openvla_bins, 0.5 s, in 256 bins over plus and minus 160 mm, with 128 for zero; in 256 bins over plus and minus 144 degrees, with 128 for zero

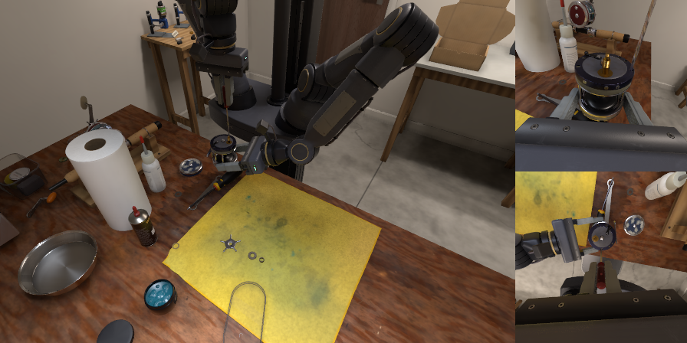R -79 -179 701, 0 73 69, -95 -22 23, 11. L -88 -38 800, -91 8 42, 27 -66 71, 69. Base. Camera 594, 0 -73 -69

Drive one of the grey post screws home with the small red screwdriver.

126 127 130 128 167 165 0 128 128 128 128 128 128 138 128 128 128
